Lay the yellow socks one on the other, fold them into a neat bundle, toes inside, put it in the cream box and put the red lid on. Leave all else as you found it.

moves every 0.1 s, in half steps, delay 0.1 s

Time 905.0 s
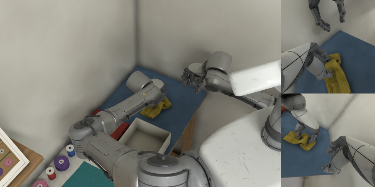C547 R549759500500600500444500583044t514521634i524580635m506581635r489581631e636737439 L514778497502600503443504418025t514477634i525436636m507436636r489435631e456709400

L504508501i500506500m500506500r500505500
L503508503i500507499m500506499r500505500
L505486503510500492500i500507499m500506499r500505500
L507446504525500481500i500507499m500506499r500505500
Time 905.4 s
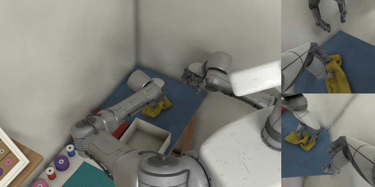C547 R549759500500600500444500583044t514521634i524580635m506581635r489581631e636737439 L515777498502600504443505418021t514479635i525443636m507442636r489441631e458709401

L508420510539500472500m500506499r500505500
L512416517549500466500t501494499m500503499r500505500
L513440515539500472500t502479496i498508497m499504498
L508470508522500485500t504465490i496515493m499508496
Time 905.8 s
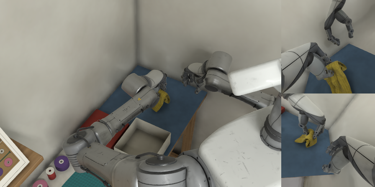C547 R549759500500600500444500583044t514521634i524580635m506581635r489581631e636737439 L518763503521593531447538424014t514476635i525447635m507446635r489447632e453715392

R500500500 Lt505458484i494520490m499512494
R500500500 Lt505461484i496521489
Lt505461485i499523489m498512494
Lt505461484m496514493
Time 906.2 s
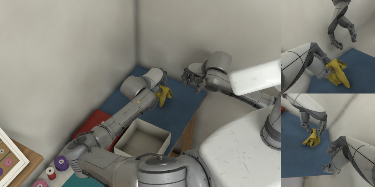C547 R549759500500600500444500583044t514521634i524580635m506581635r489581631e636737439 L518761504525590536448544427007t515470634i524447635m509445636r489448632e453718389

Lt505460484m497515493
L501498494t505460483i494521489
Lt505459483
Lt505459483m501514492
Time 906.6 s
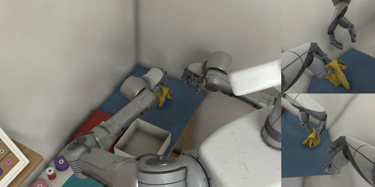C547 R549759500500600500444500583044t514521634i524580635m506581635r489581631e636737439 L518760504525590536448544427007t515470634i525448635m504446637r489448631e453718389

Lt505459483
Lt505460483
Lt505460483
Lt505460483
L499500496t505460483
L496512491t505460483
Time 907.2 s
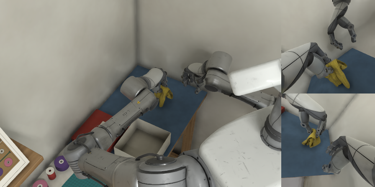C547 R549759500500600500444500583044t514521634i524580635m506581635r489581631e636737439 L518760504525590536449544426007t515469634i525447635m508445637r489449631e453719389

L490524483t505460483
L484528474498502501500t505460483
L478522464t505460483
L473520459497500503500t505460483
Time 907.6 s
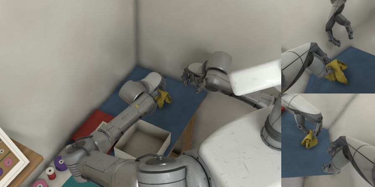C547 R549759500500600500444500583044t514521634i524580635m506581635r489581631e636737439 L516765501525590535448543426007t515469634i525447635m508445637r489448631e452720386

L473520459495500503500t505460483
L476520463495500503500t505460483
L483520469495502503500t505460483
L490514481t505460483
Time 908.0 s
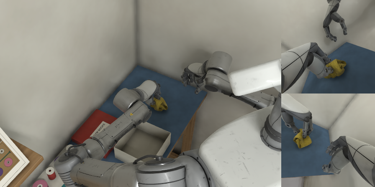C547 R549759500500600500444500583044t514521634i524580635m506581635r489581631e636737439 L511769493523591533448540425007t515469634i525447635m508446637r489448631e447721379

Lt505460483
Lt505460483
L500496498t505460483
Lt505460483
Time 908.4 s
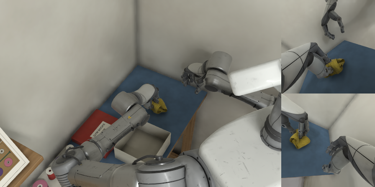C547 R549759500500600500444500583044t514521634i524580635m506581635r489581631e636737439 L509771490523592532447539425007t515469634i525447635m508446637r489448631e446721378

Lt505460483
Lt505460483
Lt505460483
Lt505460483
L502478499t505460483
L504440501t505460483
L501416494500494500500t505460483
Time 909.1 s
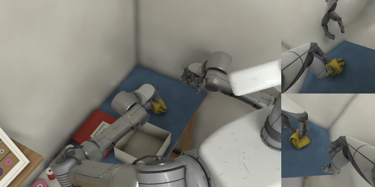C547 R549759500500600500444500583044t514521634i524580635m506581635r489581631e636737439 L509770490523592532447539425007t515469634i525447635m508446637r489448631e446720378

L498412481500486500500t505460483
L493424459500472500500t505460483
L486434439500456500500t505460483
L479448423500442500500t505460483e548586427
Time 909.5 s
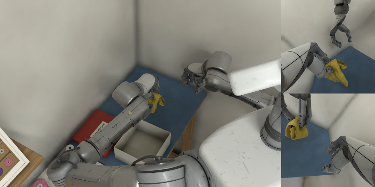C547 R549759500500600500444500583044t514521634i524580635m506581635r489581631e636737439 L509753487519592534455539419007t515469634i525447635m508446637r489448631e444722373

L475462416501434502500t505459483e564586431
L473476414501432502500t505460483e576580438
L473488414500432500500t505460483e583572446
L475498414500430500500t505460483e589564453
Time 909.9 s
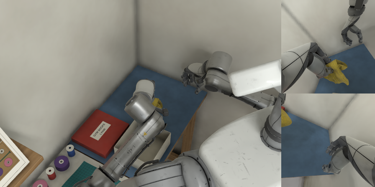C547 R549759500500600500444500583044t514521634i524580635m506581635r489581631e636737439 L502744470502592539494539408007t515469634i525447635m508445637r489448631e456740358

L475502414500430502500t505460483e591554462
L476504412498430501500t505460483e589546472
L475504414498432501500t505460483e585538479
L481504434498446501500t505460483e566524489
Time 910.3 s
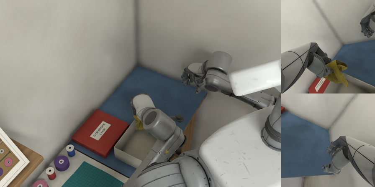C547 R549759500500600500444500583044t514521634i524580635m506581635r489581631e636737439 L496744452484592536540539417006t515469634i525447635m509445637r489448631e474751348

L492502465498472501500t505460483e535510500
Lt505460483
Lt505460483
Lt505460483
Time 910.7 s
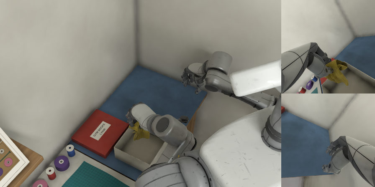C547 R549759500500600500444500583044t514521634i524580635m506581635r489581631e636737439 L493744443476592531558539429006t515469634i525447635m509445637r489448631e482755346

L502500499500498502500t505460483
Lt505460483
Lt505460483
Lt505460483
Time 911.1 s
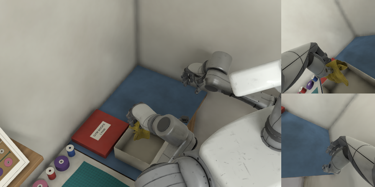C547 R549759500500600500444500583044t514521634i524580635m506581635r489581631e636737439 L493744444475592530558539429006t515469634i525447635m509445637r489448631e482755347

Lt505460483
Lt505460483
Lt505460483
Lt505460483
Lt505460483
L499498498500500498500t505460483
Lt505460483
Lt505460483
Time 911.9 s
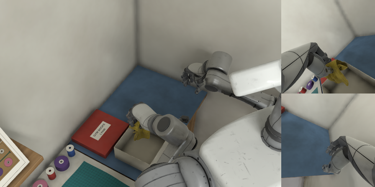C547 R549759500500600500444500583044t514521634i524580635m506581635r489581631e636737439 L493744444475592530558539429006t515469634i525447635m509445637r489448631e482755347

Lt505460483
Lt505460483
Lt505460483
Lt505460483
Lt505460483
Lt505460483
Lt505460483
Lt505460483
Lt505460483
Lt505460483
Lt505460483
Lt505460483
Lt505460483
Lt505460483
L500518498t505460483
L500550498t505460483
L501572496t505460483e495504460
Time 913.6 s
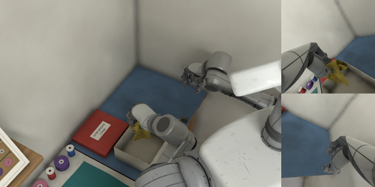C547 R549759500500600500444500583044t514521634i524580635m506581635r489581631e636737439 L493746444475592530558539429006t515469634i525447635m509445637r489448631e482755346

L502574492t505460483e493502459
L507562487t505460483
L515544479t505460483
L521528472t505460483
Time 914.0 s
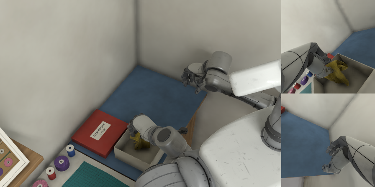C547 R549759500500600500444500583044t514521634i524580635m506581635r489581631e636737439 L494761443475592530558539429006t515469634i525447635m509445637r489448631e482756337

L524522469499500498500t505460483
L523524471495500497500t505460483
L521526474493498494500t505460483
L515522481495498495500t505460483e507502489
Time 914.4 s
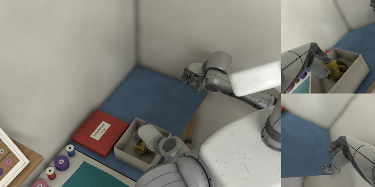C547 R549759500500600500444500583044t514521634i524580635m506581635r489581631e636737439 L498767437476593529558537428006t515469634i525447635m509445637r489448631e485757331

L509510490t505460483
Lt505460483
Lt505460483
Lt505460483
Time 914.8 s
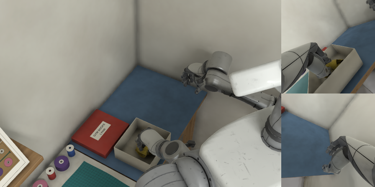C547 R549759500500600500444500583044t514521634i524580635m506581635r489581631e636737439 L500770434478594527560534427006t515469634i525447635m508445637r489448631e486757329

Lt505460483
Lt505460483
L498500500t505460483
Lt505460483
Lt505460483
Lt505460483
Lt505460483
Lt505460483
Lt505460483
Lt505460483
Lt505460483
Lt505460483
Lt505460483
Lt505460483
Lt505460483
Lt505460483
Lt505460483
Lt505460483
Lt505460483
Lt505460483
Rt500499500i500501500m500501500r500501500 L500498498500500500500t505460483
Rt499496500i500505500m500505500r500505500 L498498500497500497500t504466487i496515493m497509494r500496501
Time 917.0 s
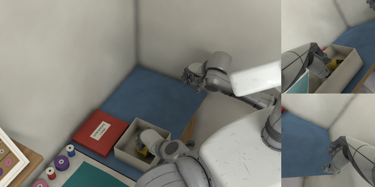C547 R549759500500600500444500583044t514521634i524580635m506581635r489581631e636737439 L500770435478594527560534427006t515469634i525447635m508445637r489448631e486757329

Rt499492500i500508500m500508500r500508500 L498496500491500494500t501485495i500494500m499492499r499485501
Rt498490500i500510500m500510500r500510500 L498496501488500491500t499505499i501481501m499480498r500475500
Rt498489500i500511500m500511500r500511500 L498496501488500489500t498511500i504479500m500478498r500480500
R483496494498506500500t498489500i500511500m500511500r500511500 L498490501490500491500t497515501i501480499m499481498r500490499
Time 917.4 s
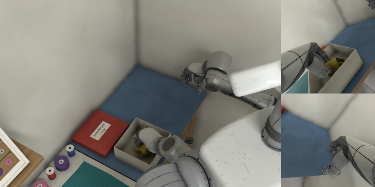C547 R549759500500600500444500583062t512512634i525590635m506590635r489590631e636737439 L500770435483596520561527425019t516468633i524434636m507432636r489430632e487757331

R460494488492514498500t498490500i500510500m500509500r500510500 L498482501493500494500m499491500r500493499
R432490484488526497500t499494500i500506500m500506500r500506500 L496476501495500497500t500502500i500496499m500498500
R410488479484534496500 L496470501497500497500r500496500
R399488476482538498500 L498466501i500502500
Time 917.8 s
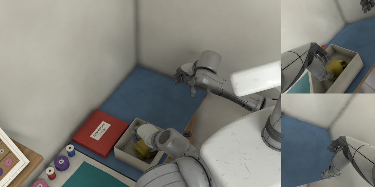C547 R539758498500600493456506589084t510501634i525601635m506601635r488602631e626738440 L500766435487598515562520424044t514480634i525419635m506419635r489420631e488757335

R395486475482540500500 L496464501e498498526
R397486476484540500500e387470517 L498464501499500498500e497496528
R399486474483540502500e410450532 L498464501e499496531
R403486477483540504500e421440539 L500464502e501496529
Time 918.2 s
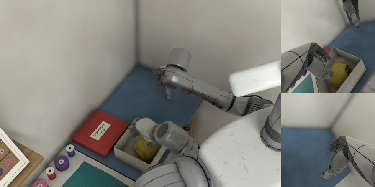C547 R516756493497598480483519597084t510501634i525601635m506601635r488602631e600735442 L499759436489598514562518424042t514479634i525420635m507420635r489420631e488757340

R403488477484540507500e422438533 L500466502498498500500e503496530
R430490482488530505500e445452522 L500476502
R471492491 L500488500
R499496498
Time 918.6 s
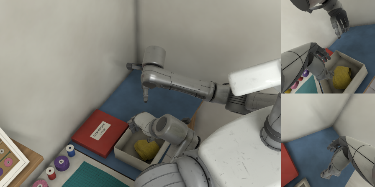C547 R499754488488595472506529595084t510501634i525601635m506601635r488602631e585723449 L498753437489598513563517424042t514479634i525420635m507420635r489420631e488756345

hold
hold
hold
hold
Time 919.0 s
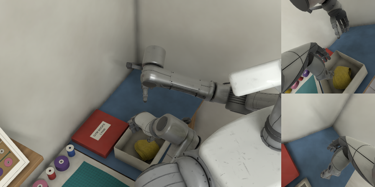C547 R499754488488595472506529595084t510501634i525601635m506601635r488602631e585723449 L498753437489598513563518424042t514479634i525420635m507420635r489420631e488756345

R504498501
hold
hold
hold
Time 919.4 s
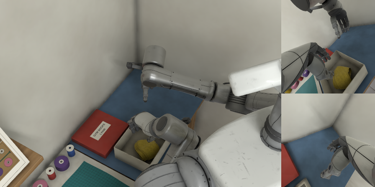C547 R499754489488595472506529595084t510501634i525601635m506601635r488602631e585723449 L498753437489598513563518424042t514479634i525420635m507420635r489420631e488756345

R480504489498508501500e483490502 L470500495504492499500t500498500i500503500m500502500r500502500
R461510481495516503500e469480503 L438500492507482497500t501496500i500505500m500504500r500505500
R450512476493518503500e462474503 L425502488509476498500i500505500r500505500
R450510476493518503500e462472503 L425502488508474500500t501496500i500505500m500504500r500505500
